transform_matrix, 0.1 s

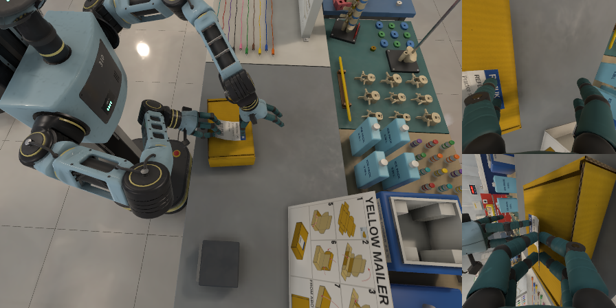R 435 -35 103, 86 10 -50, -50 -6 -87, 0, tips 19 -7 130, 19 6 130, -19 6 131, -19 -7 130. L 588 -15 112, 36 4 -93, 92 11 36, 112, tips 19 66 131, 19 -71 129, -19 -71 129, -19 66 131. Base. Camera 514 -439 825, -3 39 -92, 100 6 -1
right matrix: 0.119 -0.497 0.859 0.435 -0.993 -0.057 0.104 -0.035 -0.003 -0.866 -0.501 0.103; gripper: 0.000; thumb: 0.019 -0.007 0.130; index: 0.019 0.006 0.130; middle: -0.019 0.006 0.131; ring: -0.019 -0.007 0.130
left matrix: -0.121 0.925 0.361 0.588 0.993 0.113 0.044 -0.015 -0.001 0.364 -0.931 0.112; gripper: 0.112; thumb: 0.019 0.066 0.131; index: 0.019 -0.071 0.129; middle: -0.019 -0.071 0.129; ring: -0.019 0.066 0.131
base: 0.000 0.000 0.000

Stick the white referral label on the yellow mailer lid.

right matrix: 0.119 -0.536 0.836 0.436 -0.993 -0.062 0.101 -0.035 -0.002 -0.842 -0.540 0.103; thumb: 0.019 -0.005 0.130; index: 0.019 0.004 0.130; middle: -0.019 0.004 0.130; ring: -0.019 -0.003 0.129
left matrix: -0.121 0.928 0.352 0.584 0.993 0.114 0.041 0.013 -0.003 0.354 -0.935 0.131; index: 0.019 -0.065 0.131; middle: -0.019 -0.067 0.131
